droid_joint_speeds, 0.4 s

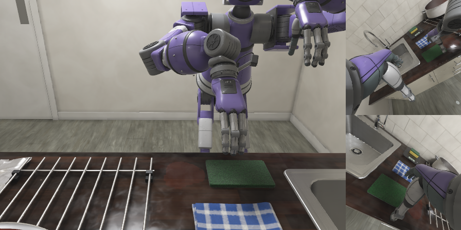R joints 104 30 -61 80 48 -79 43, 676 -132 92, 2 3 -100, 100 0 2, 96, tips 16 -20 119, 21 113 120, 4 114 121, -13 114 118. L joints 135 34 -76 108 75 -97 71, 516 69 250, 0 0 -100, -100 0 0, 96, tips 15 12 123, 21 -106 124, 4 -106 125, -13 -107 122. Torso joints 401. Camera 1239 -278 411, -91 1 -42, 1 100 1

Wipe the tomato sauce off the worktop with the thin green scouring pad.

[0.06, 0.36, 0.12, 0.55, 0.21, -0.30, 0.11, 0.00, -0.003, 0.000, -0.001, 0.000, 0.000, 0.000, 0.000, 0.000, 0.000, 0.000, 0.000, 0.000, -0.01, 0.00, 0.00, 0.00, 0.00, 0.01, 0.00, 0.00, 0.000, 0.000, 0.000, 0.000, 0.000, 0.000, 0.000, 0.000, 0.000, 0.000, 0.000, 0.000, 0.001]
